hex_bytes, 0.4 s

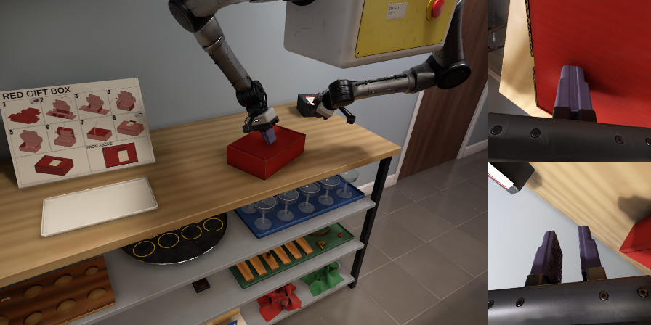R 284 480 1179, -22 64 73, -40 62 -67, 22. L 101 530 1036, 43 89 -13, -70 42 58, 0. Base. Camera 622, 1 52 86, 100 -2 0

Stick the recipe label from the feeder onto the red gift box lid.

93E406B11B927C3432C418B580361F7E6A939EDFDD800800800
